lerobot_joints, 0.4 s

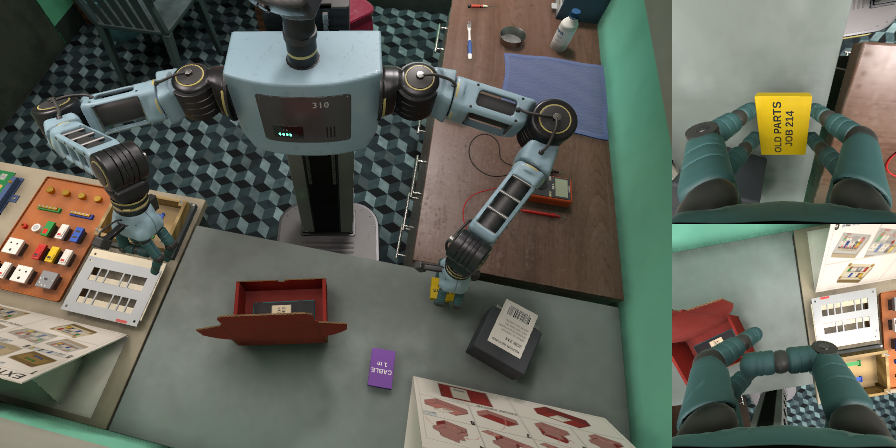R joints 87 75 -64 128 -95 103 -20, 423 -301 1081, 32 -12 -94, -34 -94 0, 0, tips 18 -30 131, 19 -21 84, -19 30 131, -19 -30 131. L joints 79 78 -97 117 -100 75 -149, 397 333 853, 0 0 -100, -99 15 0, 50, tips 18 32 131, 19 -34 131, -19 -34 131, -19 33 131. Torso joints 687. Base. Camera 748 104 1834, -47 -4 -88, -3 100 -3
{"right_j1.pos": 87.3, "right_j2.pos": 75.2, "right_j3.pos": -63.5, "right_j4.pos": 128.4, "right_j5.pos": -95.3, "right_j6.pos": 102.9, "right_j7.pos": -19.9, "right_grip.pos": 0, "right_thumb_x.pos": 18.4, "right_thumb_y.pos": -30.1, "right_thumb_z.pos": 131.3, "right_index_x.pos": 18.6, "right_index_y.pos": -20.9, "right_index_z.pos": 84.3, "right_middle_x.pos": -18.6, "right_middle_y.pos": 29.7, "right_middle_z.pos": 130.9, "right_ring_x.pos": -18.6, "right_ring_y.pos": -29.5, "right_ring_z.pos": 130.7, "left_j1.pos": 78.7, "left_j2.pos": 78.4, "left_j3.pos": -96.6, "left_j4.pos": 116.6, "left_j5.pos": -100.2, "left_j6.pos": 75.0, "left_j7.pos": -148.8, "left_grip.pos": 45, "left_thumb_x.pos": 18.4, "left_thumb_y.pos": 32.4, "left_thumb_z.pos": 131.0, "left_index_x.pos": 18.6, "left_index_y.pos": -34.0, "left_index_z.pos": 130.8, "left_middle_x.pos": -18.6, "left_middle_y.pos": -33.8, "left_middle_z.pos": 130.8, "left_ring_x.pos": -18.6, "left_ring_y.pos": 32.8, "left_ring_z.pos": 130.9, "t1.pos": 687.1, "forward.pos": 0.0, "left.pos": 0.0, "turn_left.pos": 0.0}

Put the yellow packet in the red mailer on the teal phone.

{"right_j1.pos": 87.3, "right_j2.pos": 75.1, "right_j3.pos": -63.6, "right_j4.pos": 128.3, "right_j5.pos": -95.4, "right_j6.pos": 102.9, "right_j7.pos": -20.0, "right_grip.pos": 0, "right_thumb_x.pos": 18.3, "right_thumb_y.pos": -30.1, "right_thumb_z.pos": 131.3, "right_index_x.pos": 18.6, "right_index_y.pos": -20.7, "right_index_z.pos": 84.2, "right_middle_x.pos": -18.6, "right_middle_y.pos": 30.2, "right_middle_z.pos": 131.3, "right_ring_x.pos": -18.6, "right_ring_y.pos": -29.8, "right_ring_z.pos": 130.8, "left_j1.pos": 84.1, "left_j2.pos": 71.9, "left_j3.pos": -90.2, "left_j4.pos": 120.4, "left_j5.pos": -94.2, "left_j6.pos": 85.7, "left_j7.pos": -138.3, "left_grip.pos": 32, "left_thumb_x.pos": 18.4, "left_thumb_y.pos": 26.7, "left_thumb_z.pos": 130.3, "left_index_x.pos": 18.6, "left_index_y.pos": -25.3, "left_index_z.pos": 129.8, "left_middle_x.pos": -18.6, "left_middle_y.pos": -25.2, "left_middle_z.pos": 129.8, "left_ring_x.pos": -18.6, "left_ring_y.pos": 25.1, "left_ring_z.pos": 129.5, "t1.pos": 687.1, "forward.pos": 0.0, "left.pos": 0.0, "turn_left.pos": 0.0}
